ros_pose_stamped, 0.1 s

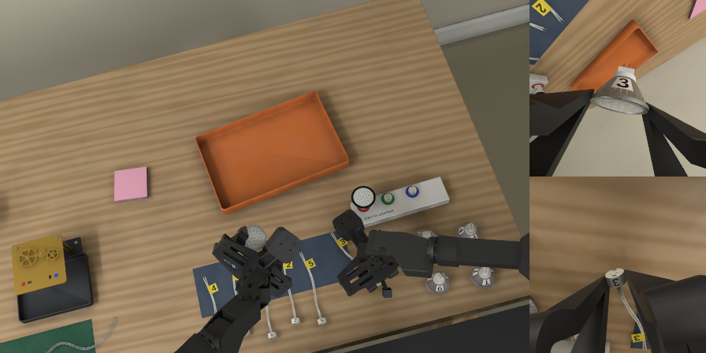R 300 18 36, 1 0 -100, -34 94 -1, 16. L 391 223 194, 80 -16 -57, 54 60 59, 48. Camera -103 160 1427, 44 1 -90, -23 -97 -13
right_pose: {position: {x: 0.3000, y: 0.0175, z: 0.0364}, orientation: {x: -0.173, y: 0.985, z: -0.002, w: 0.005}}
right_gripper: {position: 0.0163}
left_pose: {position: {x: 0.3914, y: 0.2232, z: 0.1940}, orientation: {x: 0.424, y: 0.779, z: 0.136, w: 0.442}}
left_gripper: {position: 0.0484}

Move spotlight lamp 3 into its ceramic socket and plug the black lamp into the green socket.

right_pose: {position: {x: 0.2945, y: 0.0130, z: 0.0769}, orientation: {x: -0.168, y: 0.986, z: 0.008, w: -0.003}}
right_gripper: {position: 0.0062}
left_pose: {position: {x: 0.3942, y: 0.2015, z: 0.2022}, orientation: {x: 0.429, y: 0.772, z: 0.132, w: 0.449}}
left_gripper: {position: 0.0384}
